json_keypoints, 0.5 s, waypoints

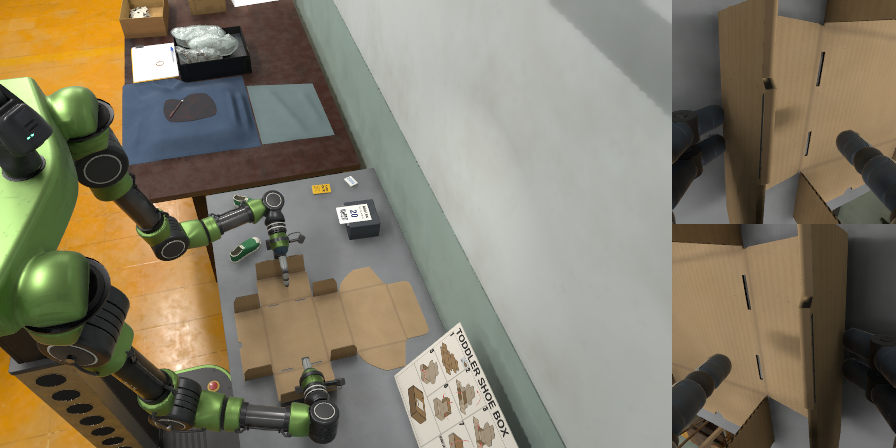R 479 -178 58, 0 49 -87, 0 -87 -49, 77, tips 0 -46 146, 12 48 147, -12 48 146. L 481 186 59, 0 -49 -87, 0 -87 49, 77, tips 0 46 146, 12 -48 147, -12 -48 147. Base. Camera 375 -738 1444, 18 61 -77, 97 -25 3
{"right": {"points": [478.9, -237.1, 162.9, 479.3, -136.1, 82.0, 479.2, -220.5, 34.6], "thumb": [0.0, -46.3, 145.8], "index": [11.5, 47.6, 146.6], "middle": [-11.5, 47.6, 146.4]}, "left": {"points": [481.2, 245.3, 163.2, 480.7, 144.2, 82.4, 480.9, 228.7, 34.9], "thumb": [0.0, 45.9, 145.5], "index": [11.5, -48.2, 146.8], "middle": [-11.5, -48.1, 146.8]}, "base": [0.0, 0.0, 0.000]}

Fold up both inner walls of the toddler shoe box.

{"right": {"points": [470.1, -158.1, 216.2, 477.5, -93.0, 107.8, 478.5, -172.0, 90.6], "thumb": [0.0, -46.2, 145.9], "index": [11.5, 41.1, 146.6], "middle": [-11.5, 41.6, 146.9]}, "left": {"points": [470.7, 166.9, 216.6, 478.2, 102.2, 108.2, 479.7, 180.2, 91.1], "thumb": [0.0, 46.0, 145.2], "index": [11.5, -40.4, 146.7], "middle": [-11.5, -40.8, 146.8]}}
